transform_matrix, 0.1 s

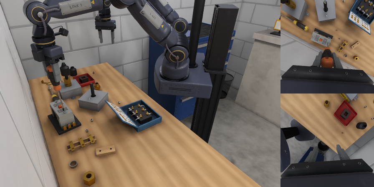R 481 1 1077, 0 0 -100, 100 0 0, 62. L 500 532 1100, 1 0 -100, -93 37 -1, 32. Base. Camera 68 1092 1425, 16 -83 -53, -98 -19 0
right matrix: -0.003 1.000 0.000 0.481 1.000 0.003 -0.004 0.001 -0.004 0.000 -1.000 1.077; gripper: 0.062
left matrix: -0.370 -0.929 0.006 0.500 -0.929 0.369 -0.004 0.532 0.001 -0.007 -1.000 1.100; gripper: 0.032
base: 0.000 0.000 0.000

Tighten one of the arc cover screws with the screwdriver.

right matrix: -0.006 1.000 -0.001 0.481 1.000 0.006 -0.004 0.001 -0.004 -0.001 -1.000 1.076
left matrix: 0.110 -0.994 0.006 0.499 -0.994 -0.110 -0.002 0.533 0.002 -0.006 -1.000 1.100; gripper: 0.000
